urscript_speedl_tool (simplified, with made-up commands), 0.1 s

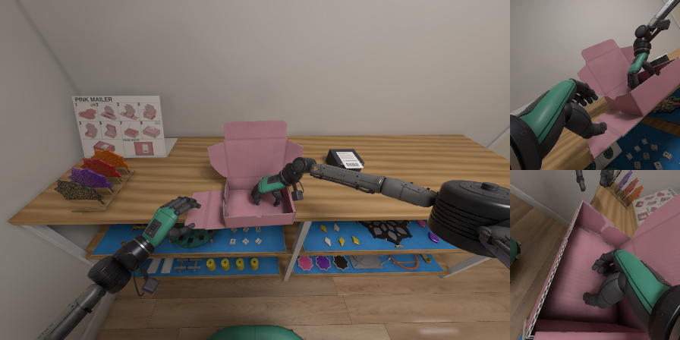R 44 529 403, -1 100 3, -99 -1 17, 52, tips 15 13 124, 21 80 126, 4 80 125, -13 81 122, -27 83 109. L -194 466 304, 45 63 64, -26 77 -58, 51, tips 15 -14 124, 21 -80 125, 4 -80 125, -13 -80 122, -28 -83 109. Base. Head 0 37. Camera 546, 0 67 75, 100 0 0

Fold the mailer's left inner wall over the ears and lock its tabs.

right: speedl(in_tool([0.000, 0.000, 0.000, 0.00, 0.00, 0.00]), a=5)
right: rq_move(155)
right: set_thumb([0.000, 0.000, 0.000])
right: set_index([0.000, 0.000, 0.000])
right: set_middle([0.000, 0.000, 0.000])
right: set_ring([0.000, 0.000, 0.000])
right: set_little([0.000, 0.000, 0.000])
left: speedl(in_tool([-0.018, 0.109, -0.001, 0.40, 0.50, 0.21]), a=5)
left: rq_move(118)
left: set_thumb([0.000, 0.000, 0.000])
left: set_index([0.000, 0.000, 0.000])
left: set_middle([0.000, 0.000, 0.000])
left: set_ring([0.000, 0.000, 0.000])
left: set_little([0.000, 0.000, 0.000])
set_base([0.000, 0.000, 0.00])
set_head([0.00, 0.00])
